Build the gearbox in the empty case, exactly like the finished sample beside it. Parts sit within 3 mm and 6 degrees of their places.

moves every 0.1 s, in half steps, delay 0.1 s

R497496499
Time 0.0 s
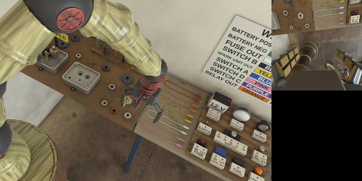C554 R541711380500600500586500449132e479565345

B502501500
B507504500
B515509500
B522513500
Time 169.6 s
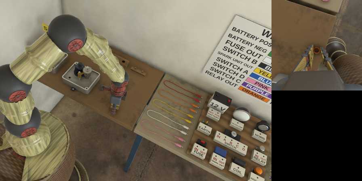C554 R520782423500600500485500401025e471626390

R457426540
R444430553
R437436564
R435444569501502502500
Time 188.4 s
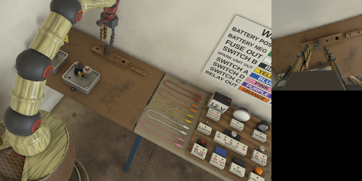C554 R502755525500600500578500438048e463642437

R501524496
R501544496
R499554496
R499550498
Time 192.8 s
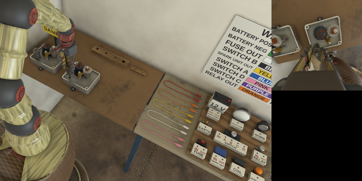C554 R454759469500600500578500438031e437617396

hold
hold
hold
hold
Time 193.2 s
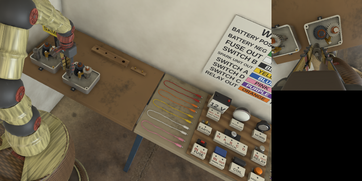C554 R454760469500600500578500438031e437617396

hold
R501496497
R501502497497500503500
R501506497495500504500
R501504497
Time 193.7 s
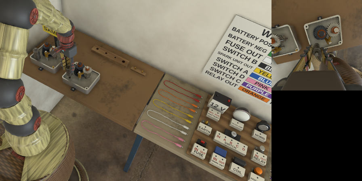C554 R454760469500600499578500438031e438617397

R502500499
R501500496
R501502497
R499504498
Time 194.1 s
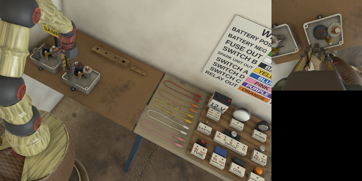C554 R454762469499600497578499438031e438618399

R499504498
R501506497
R501506497
R501506497
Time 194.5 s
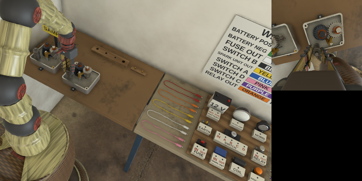C554 R454764469499600497578499438031e438619400

R501506497
R501506497
R501506497
R499504498
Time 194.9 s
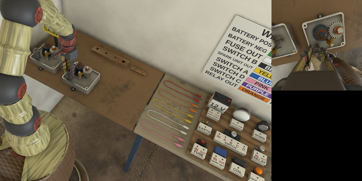C554 R454766469499600497578499438031e439620401

R499502498
hold
R501500497
hold
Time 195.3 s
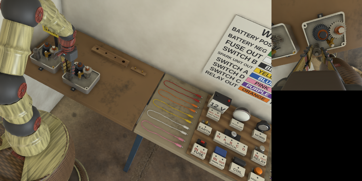C554 R454767469499600497578499438031e439620402

hold
R501496497
hold
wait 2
R501494497
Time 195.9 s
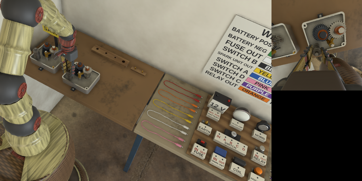C554 R454767469498600497578500438031e439620402

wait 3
R501496497500500500510
R501496497500500500508
hold
hold
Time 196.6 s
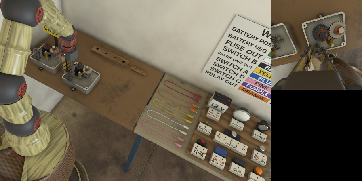C554 R454767469498600497578500438033e439620402

R499498496
hold
hold
R501488497
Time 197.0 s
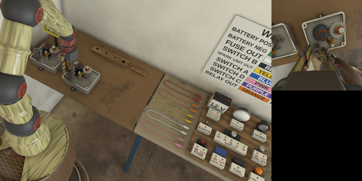C554 R454767469498600497578499438039e439620402

R501474497
R504446499
R508424499500500500485
R536420511
